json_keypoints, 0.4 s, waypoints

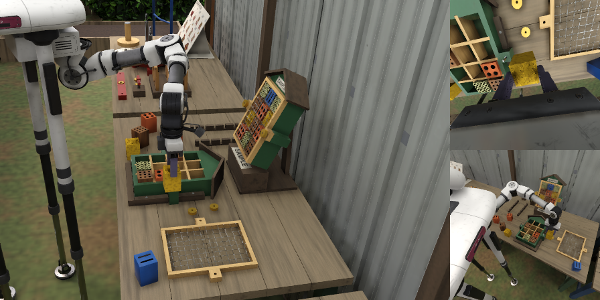R 366 -514 937, 0 0 -100, -30 -95 0, 50. Base. Camera -198 -1605 1730, 49 71 -51, 84 -54 6
{"arm": {"points": [366.3, -513.7, 1057.3, 376.8, -480.7, 937.2, 355.8, -547.3, 937.4]}, "base": [0.0, 0.0, 0.000]}

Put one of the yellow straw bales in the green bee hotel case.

{"arm": {"points": [431.1, -464.7, 1083.2, 441.5, -434.8, 963.1, 420.6, -495.6, 963.3]}}
